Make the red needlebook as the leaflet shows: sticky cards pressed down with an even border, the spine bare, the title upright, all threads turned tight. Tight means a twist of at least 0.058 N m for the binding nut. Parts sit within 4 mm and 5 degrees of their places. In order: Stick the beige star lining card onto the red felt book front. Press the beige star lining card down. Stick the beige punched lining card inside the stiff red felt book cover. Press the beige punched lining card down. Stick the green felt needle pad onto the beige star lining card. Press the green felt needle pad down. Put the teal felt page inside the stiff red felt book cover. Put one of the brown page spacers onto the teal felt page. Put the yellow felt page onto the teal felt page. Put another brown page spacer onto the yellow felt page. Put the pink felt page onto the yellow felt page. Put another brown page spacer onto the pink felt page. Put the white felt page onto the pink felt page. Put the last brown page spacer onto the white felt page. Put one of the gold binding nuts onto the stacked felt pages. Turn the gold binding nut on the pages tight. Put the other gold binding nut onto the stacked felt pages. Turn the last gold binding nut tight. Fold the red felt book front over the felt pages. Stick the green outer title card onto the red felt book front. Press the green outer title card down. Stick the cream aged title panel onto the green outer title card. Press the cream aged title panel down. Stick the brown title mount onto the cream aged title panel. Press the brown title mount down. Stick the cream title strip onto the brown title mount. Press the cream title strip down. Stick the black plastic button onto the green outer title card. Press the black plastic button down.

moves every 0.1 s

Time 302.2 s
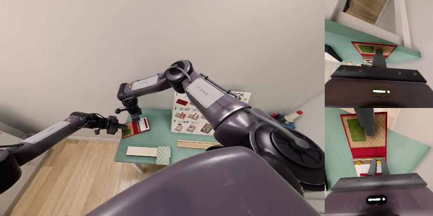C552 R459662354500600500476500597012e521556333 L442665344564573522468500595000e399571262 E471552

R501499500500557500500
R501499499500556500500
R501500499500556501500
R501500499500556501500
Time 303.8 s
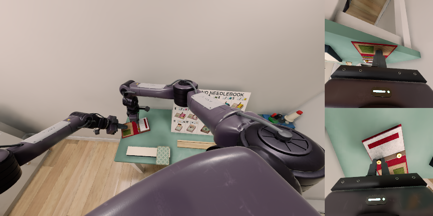C551 R459662354501600500491500400012e526573332 L441665344564573522468500595000e399571262 E471552

R499499500500557501500e497500499
R499499500500557501500
R499499500500557500500e496499498
R500499500500557500500
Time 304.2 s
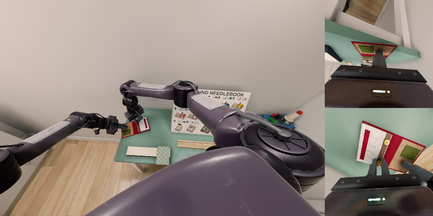C552 R459662354500600500418500442012e526574331 L441665344564573522468500595000e399571262 E471552

R500499500500557501500
R501499500500546501500
R501499499500523500500
hold
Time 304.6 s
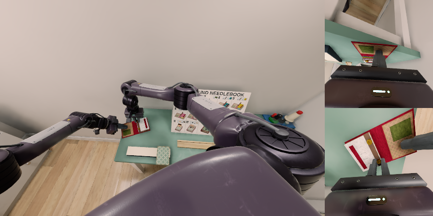C552 R459662354500600500400500502012e526577330 L442665344564573522468500595000e399570262 E471552

hold
R501499499500500500510
hold
hold
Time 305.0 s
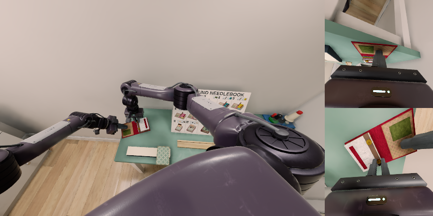C552 R459662354500600500400500503015e526577330 L442665344564573522468500595000e399570262 E471552

hold
hold
hold
hold
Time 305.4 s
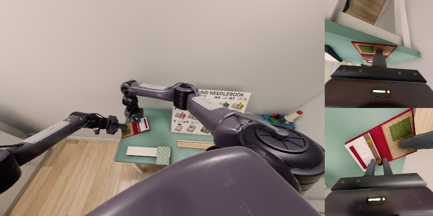C552 R459662354500600500400500503022e526577330 L442665344564573522468500595000e399571262 E471552

hold
R500496499500476501500e498491503 L501500497
R500492499500453501500e498480507 L502495497
R501489499500446500500e498478506 L502484498
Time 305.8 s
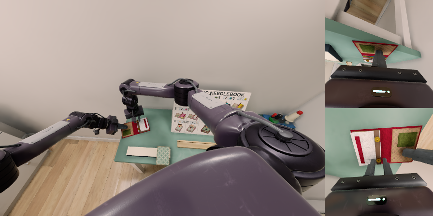C552 R459660354500600500409500458022e527572331 L442664343564574521468500595000e398570261 E471552

R502489498500448500500e496483504 L499472498
R503487497500463500500e499488503 L488467492500501499500
R504486496500477500540e501487504 L477469487501502498500
R506491495500475500540e504488504 L471487484501502497500
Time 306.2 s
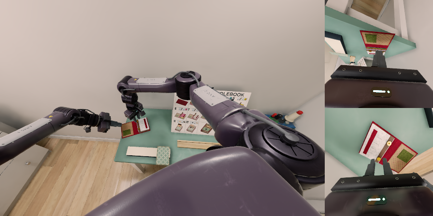C552 R460655353500600500444500417022e528565334 L435651340566572521470499595000e391562256 E471552

R508496493501467500540e506493503 L471506483501502497500
R510499492500463500540e507493503 L482515489
R511500492500462500540 L495515496
R510499493500464500540 L502510499
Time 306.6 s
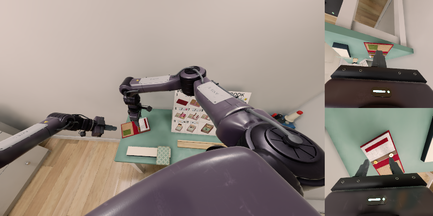C552 R464655350500600500497500400064e533562336 L428657336568571521471500596000e391564254 E471552

R509499493500468500540
R506499495500476501538 L501499499
R505500496500485500500
R503500497500493500500
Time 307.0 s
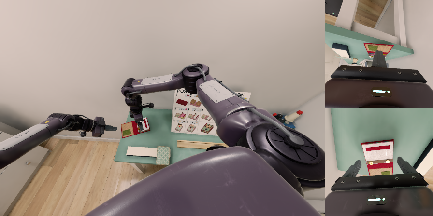C552 R466655348500600500529500404109e535560337 L428657336567571521471500596000e391565254 E471552

hold
hold
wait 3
L502499499
hold
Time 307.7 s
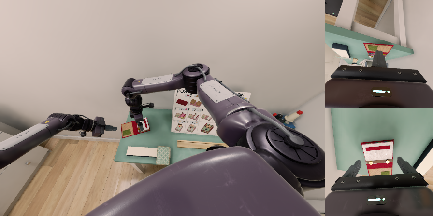C552 R466655348499600500529500404109e535560337 L428657336567571521471500596000e391565254 E471552

hold
hold
R501508500 L502501499
R501517500 L503502500
